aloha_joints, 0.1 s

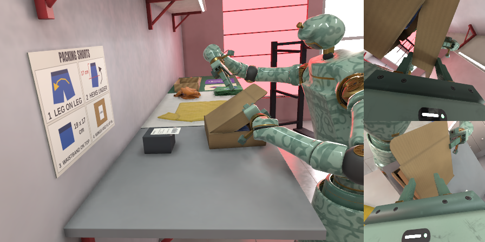R joints 103 41 -57 86 -96 127 -149, 523 -152 208, -35 63 -69, 40 77 50, 48. L joints 66 63 -58 127 -37 32 -145, 458 72 136, 8 -100 -1, 52 3 85, 55. Torso joints 148. Base. Camera 603 1116 435, 11 -95 -29, -99 -10 -7
[1.155, 1.105, -1.019, 2.222, -0.652, 0.559, -2.534, 0.50, 1.805, 0.720, -0.996, 1.492, -1.674, 2.213, -2.605, 0.43, 0.148, 0.000, 0.000, 0.000]

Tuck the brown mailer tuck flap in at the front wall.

[1.157, 1.106, -1.021, 2.223, -0.655, 0.560, -2.534, 0.46, 1.821, 0.713, -0.961, 1.585, -1.692, 2.174, -2.391, 0.43, 0.148, 0.000, 0.000, 0.000]
